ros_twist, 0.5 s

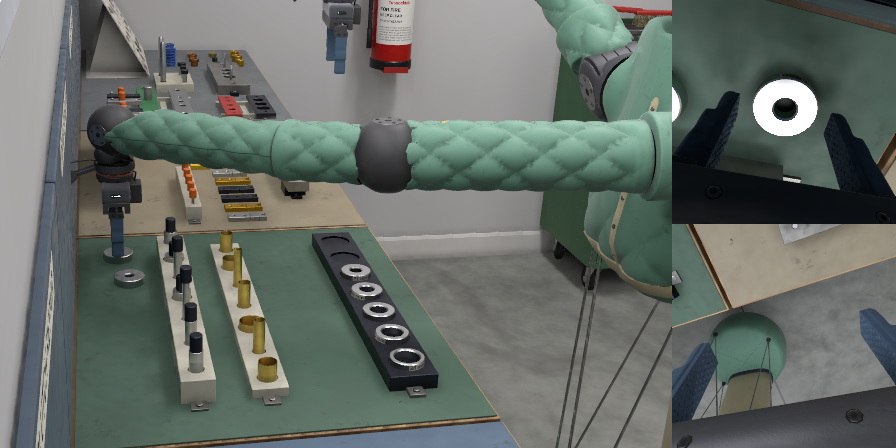R 622 -400 305, 0 0 -100, 0 -100 0, 110. L 1046 -107 35, 0 0 -100, 9 -100 0, 66. Base. Camera 922 1613 737, -15 -92 -36, -99 14 5

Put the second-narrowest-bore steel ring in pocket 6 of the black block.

right_twist: {linear: {x: 0.000, y: -0.001, z: 0.000}, angular: {x: 0.00, y: 0.00, z: 0.00}}
right_gripper: {position: 0.110}
left_twist: {linear: {x: 0.000, y: -0.002, z: -0.031}, angular: {x: 0.00, y: 0.00, z: 0.00}}
left_gripper: {position: 0.066}
cmd_vel: {linear: {x: 0.000, y: 0.000}, angular: {z: 0.000}}
